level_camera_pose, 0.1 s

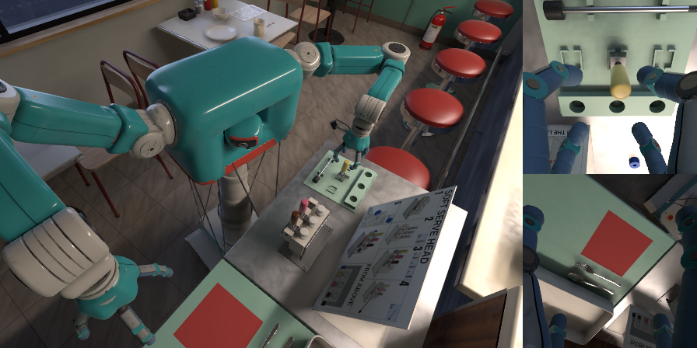R -199 500 116, 0 100 0, 75 0 66, 126, tips 0 -73 123, 72 0 123, 0 72 123, -72 0 123. L 335 709 637, 0 100 -1, -15 1 99, 63, tips 0 38 123, 38 0 123, 0 -38 123, -38 0 123. Base. Camera 1699, 3 79 62, 100 -4 0
R450625279500600500575500566126t500500500i500500500m500500500r500500500 L584677409500600499485501599063t500500500i500500500m500500500r500500500 B500500500

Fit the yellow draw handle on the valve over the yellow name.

L586679412500600499485501599064
